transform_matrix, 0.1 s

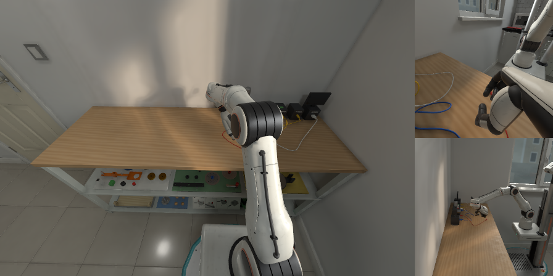R 602 -41 66, 18 -48 -86, -95 -32 -2, 10, tips 24 44 154, 25 89 157, 9 61 106, -14 57 94, -30 55 85. Base. Camera 23 160 614, 71 2 -71, 3 -100 0
matrix: 0.264 -0.948 0.176 0.602 -0.819 -0.317 -0.479 -0.041 0.510 -0.017 -0.860 0.066; gripper: 0.010; thumb: 0.024 0.044 0.154; index: 0.025 0.089 0.157; middle: 0.009 0.061 0.106; ring: -0.014 0.057 0.094; little: -0.030 0.055 0.085
base: 0.000 0.000 0.000

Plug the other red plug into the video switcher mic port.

matrix: 0.056 -0.998 0.042 0.568 -0.859 -0.069 -0.508 -0.037 0.510 -0.008 -0.860 0.057; index: 0.024 0.089 0.157; middle: 0.009 0.062 0.106; little: -0.030 0.055 0.084
